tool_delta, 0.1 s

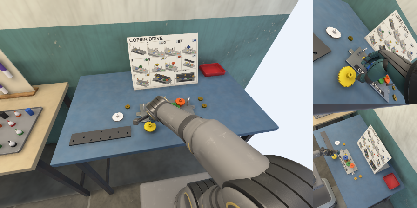R -23 500 391, 1 100 5, -19 -5 98, 32, tips 13 17 104, 20 61 105, 5 62 105. Base. Head -9 47. Camera 574, 0 73 69, 100 0 0

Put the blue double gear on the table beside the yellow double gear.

R469546494500500502501t500499500i500500500m501500500 B500500500
